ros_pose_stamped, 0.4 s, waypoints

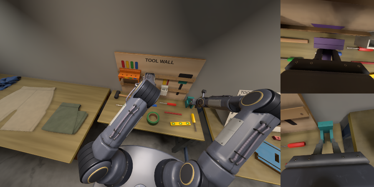R 605 -370 860, 57 -2 -82, -5 -100 0, 30. L 638 34 898, 26 0 -97, -1 -100 0, 27. Base. Camera 51 11 1547, 64 11 -76, 17 -99 0
right_pose: {position: {x: 0.6049, y: -0.3698, z: 0.8600}, orientation: {x: 0.954, y: -0.023, z: 0.299, w: 0.004}}
right_gripper: {position: 0.0299}
left_pose: {position: {x: 0.6381, y: 0.0344, z: 0.8980}, orientation: {x: -0.991, y: 0.005, z: -0.130, w: 0.000}}
left_gripper: {position: 0.0270}
base: {forward: 0.0000, left: 0.0000, turn_left: 0.000}

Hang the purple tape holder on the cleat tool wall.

right_pose: {position: {x: 0.6044, y: -0.3679, z: 0.8598}, orientation: {x: 0.954, y: -0.023, z: 0.299, w: 0.004}}
left_pose: {position: {x: 0.6386, y: 0.0364, z: 0.8982}, orientation: {x: -0.991, y: 0.005, z: -0.131, w: 0.000}}
left_gripper: {position: 0.0004}
base: {forward: -0.0001, left: -0.0001, turn_left: 0.000}
